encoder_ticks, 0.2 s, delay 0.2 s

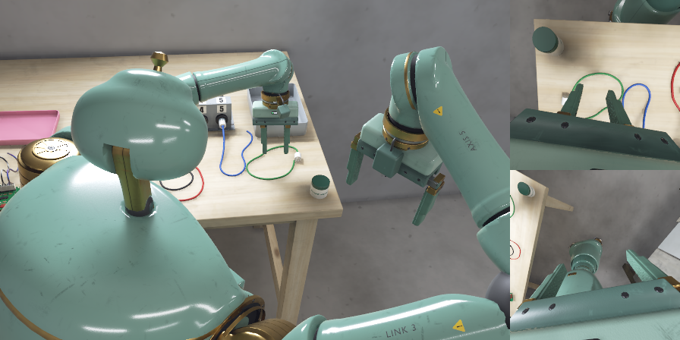R joints 148 46 -99 106 -99 132 -165, 392 -211 361, 0 0 -100, 0 -100 0, 110. L joints 89 22 -71 52 130 -119 -70, 615 178 77, -15 -23 -96, -65 76 -8, 43. Torso joints 277. Camera -149 -400 908, 55 47 -69, 68 -74 5
3729,2568,916,3256,920,3550,166,110,3065,2300,1235,2640,3526,692,1247,43,277

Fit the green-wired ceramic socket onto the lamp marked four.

3749,2579,943,3278,917,3570,177,110,3123,2336,1229,2715,3590,647,1326,43,243
